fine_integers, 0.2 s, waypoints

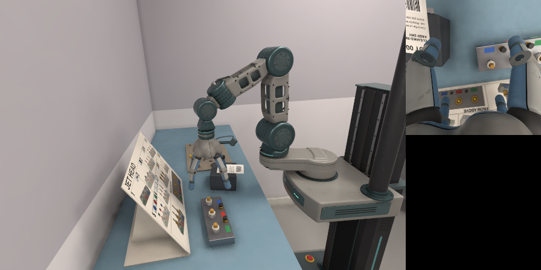R 489 22 121, 0 0 -100, 75 66 0, 159, tips 0 -90 159, 95 0 158, 0 88 159, -95 0 157. Base. Camera 521 764 568, -2 -94 -35, -100 5 -6
48900,2167,12060,12984,28587,14,15874,0,-8980,15875,9460,0,15750,0,8794,15891,-9461,0,15749,0,0,0

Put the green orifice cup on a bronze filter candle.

48902,2168,12063,12984,28586,14,16040,0,-9307,15787,9336,0,15804,0,9304,15792,-9337,0,15802,-3,0,-4
